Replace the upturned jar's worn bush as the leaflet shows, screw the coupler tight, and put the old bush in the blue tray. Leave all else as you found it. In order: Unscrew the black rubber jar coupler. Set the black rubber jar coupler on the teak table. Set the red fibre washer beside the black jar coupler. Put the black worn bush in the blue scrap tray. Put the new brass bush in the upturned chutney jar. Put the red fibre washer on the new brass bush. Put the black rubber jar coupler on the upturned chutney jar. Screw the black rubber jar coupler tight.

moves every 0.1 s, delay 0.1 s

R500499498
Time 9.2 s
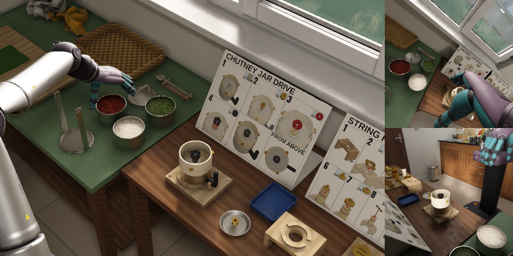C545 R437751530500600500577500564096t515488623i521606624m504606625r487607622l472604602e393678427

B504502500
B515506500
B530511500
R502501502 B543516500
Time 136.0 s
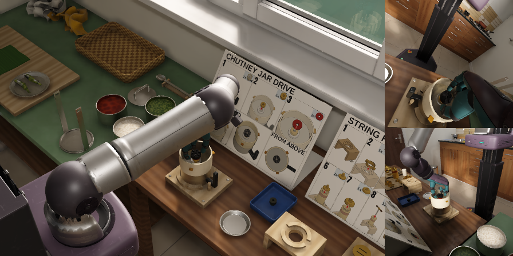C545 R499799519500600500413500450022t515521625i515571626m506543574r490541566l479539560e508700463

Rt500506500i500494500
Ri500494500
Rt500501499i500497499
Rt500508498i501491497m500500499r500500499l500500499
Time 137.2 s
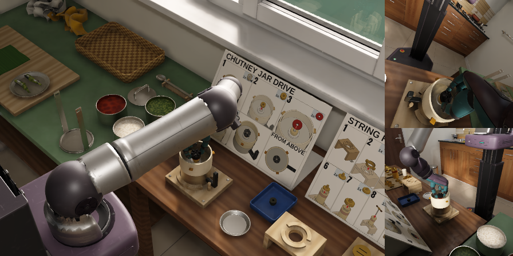C545 R499799519500600500406500467014t514526624i517566625m506544568r490540560l479540554e509699461

R501499498501570500500
R501499498501574500500t504520494m500500497l500501498
R500498498501575501500t505520495i501480494r499501498
R500498498501575501500
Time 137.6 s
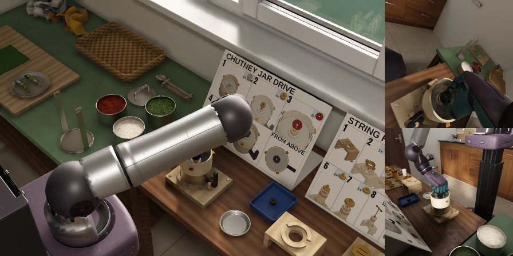C545 R499799519501600500408501538014t513526624i517565625m506544565r490541557l479540552e516693446

R500499498501575501500m500501499r499501499l500501499
R500499498501575500500
R499499498500575500500
R499499497500575500500
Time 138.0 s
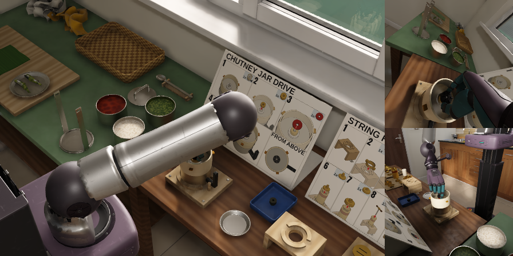C545 R499799519500600500464500593015t514525624i515565625m506544563r490542556l478541551e516682437

R500499497500575500500e472474539
R500499496500575499500
R500499496500575498500t505522494i503481494r500501499e469492550
R500500496499574498500e468500552
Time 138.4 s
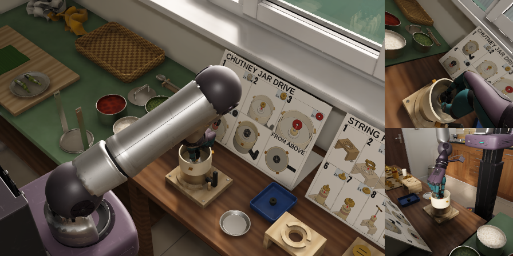C545 R499799519498600501543500591015t514525624i515565625m506545563r490542556l478541551e509673447

R499499496499574499500e471508549
R498499497498574499500e475515544
R497499497498575499500
R497500497498575500500
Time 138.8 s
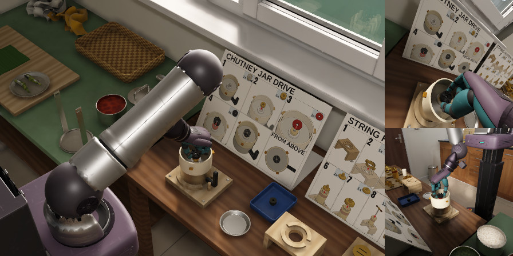C545 R500799519499600501595500532015t515525624i515565625m506545563r490543556l478541551e500674461

R497500498499575500500
R497500499499574500500
R497500499499574500500
R497500499499574501500
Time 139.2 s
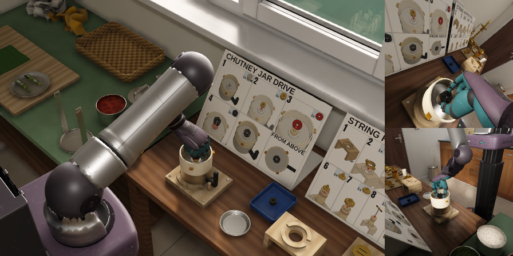C545 R500799518500600501589500454015t515525624i515565626m506545563r490543556l478541551e496682471

R497499500499575501500
R498499500500575501500
R498499500500575501500
R499500500500574501500
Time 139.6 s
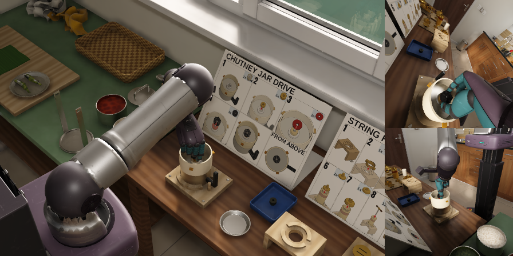C545 R499799518500600500528500404015t515525624i515565626m506545563r490543556l478541551e496693474

R499499500500574501500
R500499500500575501500
R501499500500575501500t502521494i503480493
R501499500500563501500e528512466
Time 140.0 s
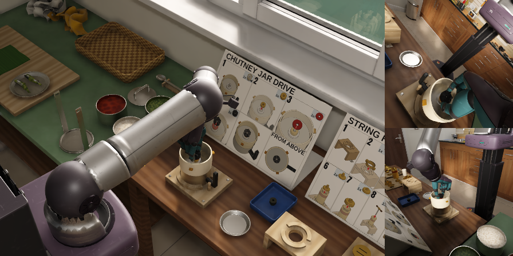C545 R499799519500600500451500413015t516525624i515565626m506545563r490543556l478541551e502702471

R501499500500542501500
hold
hold
hold
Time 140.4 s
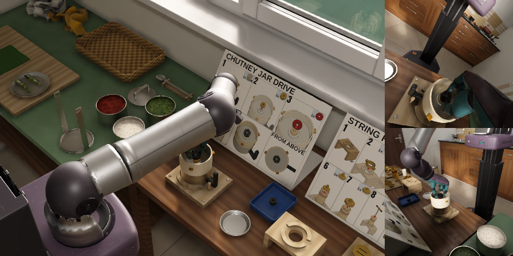C545 R499799519500600500417500444015t515526624i515565626m506545563r490543556l478541551e509704462

R500499499
hold
Rt502510497i502490497
Rt501500500i500499500
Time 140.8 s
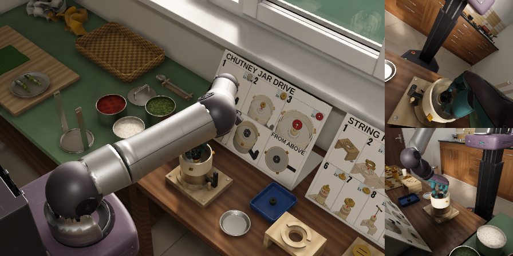C545 R499799519500600500417500445015t515525624i515566626m506545563r490543556l478541551e509704462

R500499499500499500500t500498500i500502500
Rt500496500i500504500
R500499499500494500500t500493500i500508500m500500502r500499502l500499501
R499499499500486500500t500495500m500500506r500498506l501497503
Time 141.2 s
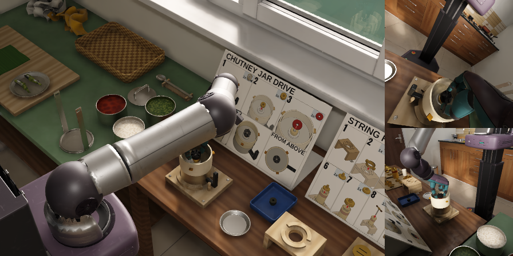C545 R499799519500600500417500444020t515522624i515569626m506545563r490543556l478541551e509704462

R499499498500472500500t500498500i500504500m500498507r500499504l501498505
R499498498500456499500m500499507r500499503
R499498498500443499500m500500505r500499505l500500502
R499497499500436500500i500499500l500500502
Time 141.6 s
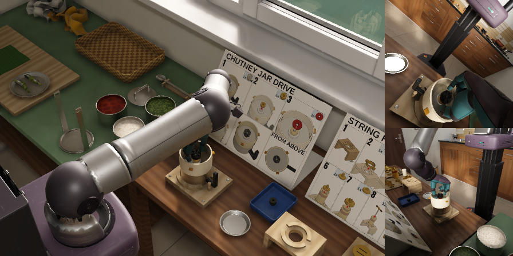C545 R499799519500600500439500421026t515519624i515575626m506543572r490541561l479539556e506704466

R499497499500433500500m500500502r500500504
R500497499500432500500l501500502
R500497498500432499500
R500497498500432499500l500500502
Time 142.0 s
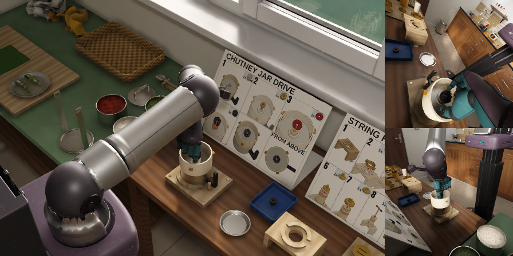C545 R499799519500600501506501400025t515519624i515574626m506543574r490540566l479539558e500700472

R500497498499432499500
R500497499499432499500l500500501
R500497499500432500500
R500497499500432500500
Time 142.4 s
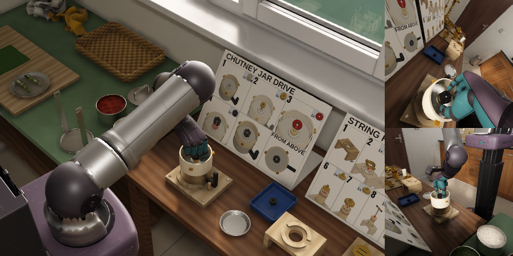C545 R499798519500600500572500431025t515519624i515574626m506543574r490540566l478539559e497690473

R499497498500444500500
R498498497500463500500
hold
hold
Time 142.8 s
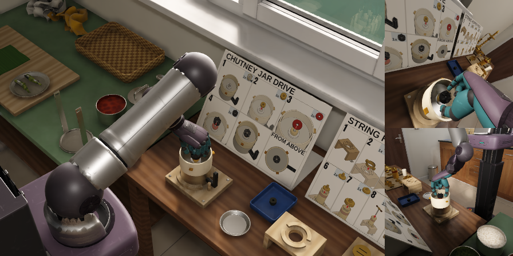C545 R499797518500600500598500481025t515519624i515574626m506543574r490540566l478539559e498681468

hold
hold
hold
hold
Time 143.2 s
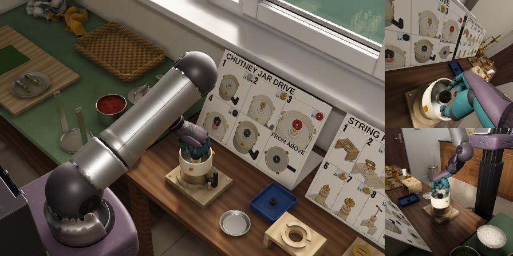C545 R499798518500600500599500484025t515519624i515574626m506543574r490540566l478539559e498680468

R500499500500503500500t500505500i500493500
R501499500500506500500
Rt500505500i500493499
R501500499500505500500t500504500i500498499
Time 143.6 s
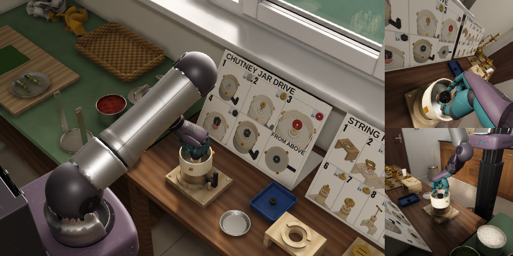C545 R499797519500600500598500480019t515523624i515570626m506543574r490540566l478539559e498680468

R500500499500509500500t500504500
R499501499500515500500t501500500i500498500
R500501499500520500500t501511497i502487497m500500499r500500499l501500499
R500501499500523500500t503522493i504476492m500500497r500500497l501500497
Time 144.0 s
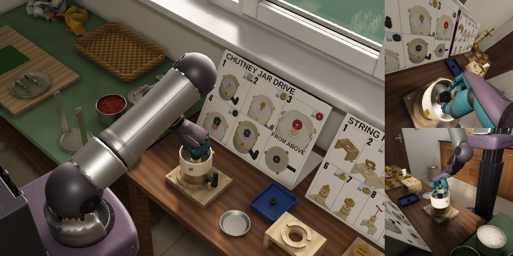C545 R499798519500600500595500470016t515525624i515569625m506543574r490540566l478539559e498682469

R500500499500524500500t503530489i505469487
R499500499500524500500i504471488m500500497r500500497l501500497
R499501499500524500500t506528490i503472489m500500497r500500497l501501498
R499502499500524500500t506521493i500481493m500500497l501501498
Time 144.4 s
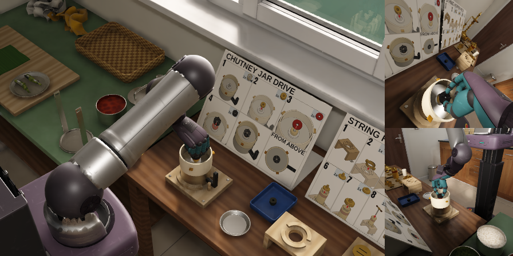C545 R499797518500600500585500447004t512533622i521560624m507543570r490540562l479539556e497685471

R500503501500524500500i497481492m500500497r500500497l500500498
R499503501500525500500t507520492i498480491m500500497l500500498
R499503499500525501500t506521492i502478490m500500497r500501497
R499503499501525501500t506522491i503477489m500500497l500501498
